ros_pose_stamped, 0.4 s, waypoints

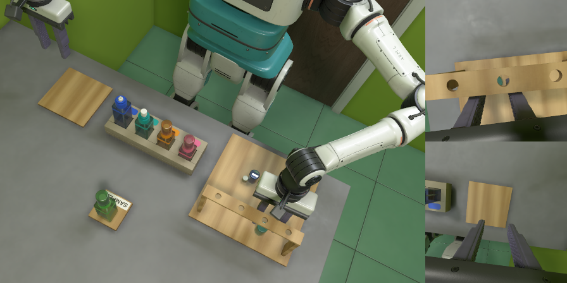R 433 -324 188, 0 0 -100, 6 -100 0, 47. L 504 344 62, 17 2 -99, 10 -99 0, 41. Base. Camera 869 256 1008, -46 -13 -88, -49 86 13
right_pose: {position: {x: 0.4328, y: -0.3243, z: 0.1880}, orientation: {x: -1.000, y: -0.031, z: 0.001, w: 0.000}}
right_gripper: {position: 0.0468}
left_pose: {position: {x: 0.5037, y: 0.3437, z: 0.0623}, orientation: {x: -0.995, y: -0.052, z: -0.086, w: 0.004}}
left_gripper: {position: 0.0405}
base: {forward: 0.0000, left: 0.0000, turn_left: 0.000}

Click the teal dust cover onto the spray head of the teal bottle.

right_pose: {position: {x: 0.4328, y: -0.3242, z: 0.1879}, orientation: {x: -1.000, y: -0.031, z: 0.001, w: 0.000}}
left_pose: {position: {x: 0.5075, y: 0.3439, z: 0.0376}, orientation: {x: -0.995, y: -0.052, z: -0.086, w: 0.005}}
base: {forward: -0.0001, left: 0.0000, turn_left: 0.000}
